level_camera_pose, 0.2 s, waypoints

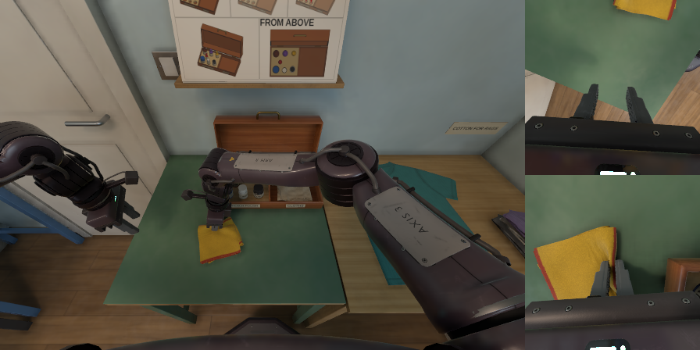R -162 618 320, -21 97 -9, -8 7 99, 9. L -354 491 263, 13 99 5, 35 0 -94, 40. Base. Head 0 48. Camera 1434, 0 75 67, 100 0 0
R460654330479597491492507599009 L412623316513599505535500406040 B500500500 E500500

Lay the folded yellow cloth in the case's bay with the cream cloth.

R460655329479597491493507599005 L412623316513599505534500406040
